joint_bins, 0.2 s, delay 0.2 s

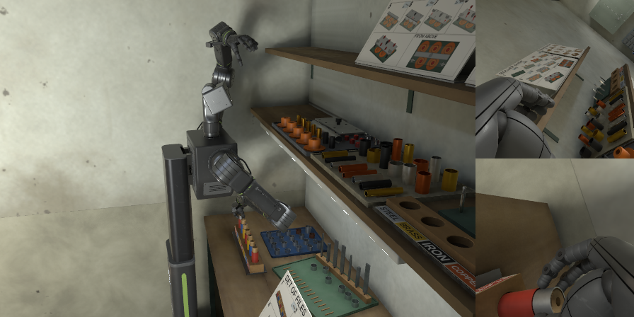R joints 44 6 -102 110 26 -52 -5, 213 183 909, 28 15 -95, -37 93 4, 22, tips 11 18 104, 25 49 103, 4 58 106, -9 36 48, -19 35 43. L joints 157 21 -63 80 124 -65 25, 180 -82 1701, 30 -53 -80, -18 79 -59, 81, tips 13 10 103, 18 -89 104, 3 -90 105, -11 -90 102, -24 -88 86. Torso joints 850. Base. Camera -227 -1563 1816, 23 92 -32, 97 -25 -2

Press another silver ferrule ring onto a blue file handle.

133 140 134 141 136 126 130 143 128 129 128 127 129 129 128 127 129 128 129 128 128 128 128 128 128 128 128 128 128 128 255 128 128 128 128 128 128 128 128 128 128 128 128 128 128 128 128 128 128 128
